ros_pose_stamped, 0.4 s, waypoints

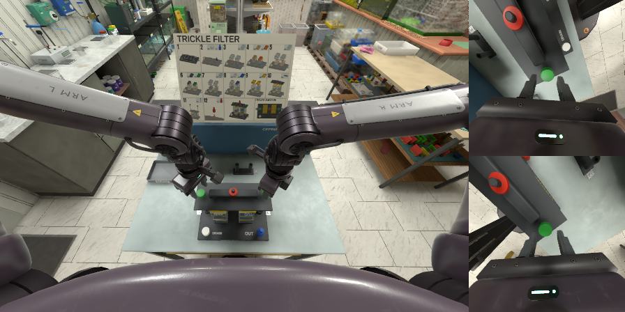R 361 -117 239, 0 0 -100, 81 -58 0, 42. L 365 120 239, -1 1 -100, -84 54 1, 42. Base. Head 0 52. Camera 131 1 724, 61 0 -79, 0 -100 0
right_pose: {position: {x: 0.3607, y: -0.1165, z: 0.2393}, orientation: {x: -0.889, y: -0.457, z: -0.002, w: 0.001}}
right_gripper: {position: 0.0415}
left_pose: {position: {x: 0.3649, y: 0.1198, z: 0.2389}, orientation: {x: 0.479, y: -0.878, z: -0.004, w: 0.001}}
left_gripper: {position: 0.0416}
base: {forward: 0.0000, left: 0.0000, turn_left: 0.000}
head: {pan: 0.000, tilt: 0.909}

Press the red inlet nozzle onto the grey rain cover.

right_pose: {position: {x: 0.3611, y: -0.1887, z: 0.2533}, orientation: {x: -0.889, y: -0.458, z: -0.001, w: 0.000}}
right_gripper: {position: 0.0795}
left_pose: {position: {x: 0.3939, y: 0.1150, z: 0.2479}, orientation: {x: 0.600, y: -0.800, z: -0.018, w: 0.018}}
left_gripper: {position: 0.0328}
base: {forward: -0.0001, left: 0.0001, turn_left: 0.000}
head: {pan: -0.002, tilt: 0.909}
